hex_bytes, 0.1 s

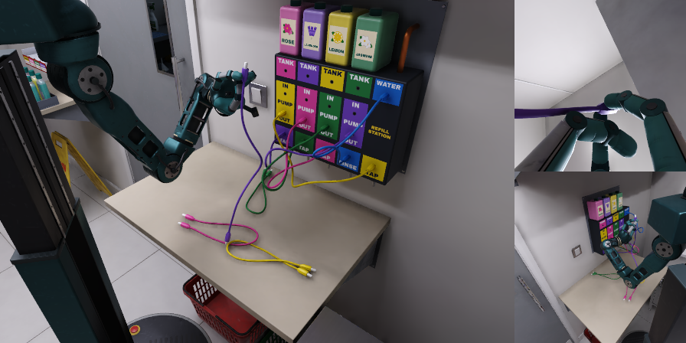R -38 302 831, 45 -62 -64, -16 -77 62, 23, tips 0 29 106, 13 7 150, -13 7 150. Base. Camera 1713, -1 56 83, 100 2 0

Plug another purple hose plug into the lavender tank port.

8F283A7C57C09376A5F25800800800800800800800800800800800800
